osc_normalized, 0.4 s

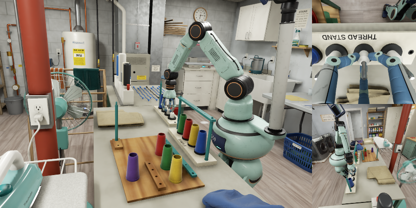R 219 -390 64, 0 0 -100, 49 87 0, 22, tips 0 -19 146, 17 9 146, -16 8 146. Base. Camera 683 919 525, -26 -92 -29, -97 25 5

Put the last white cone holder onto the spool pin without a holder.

[0.000, 0.000, 0.000, -0.002, -0.001, -0.014, 0.64, 0.000, -0.034, 0.008, 0.033, 0.020, 0.008, -0.033, 0.020, 0.008, 0.000, 0.000, 0.000]
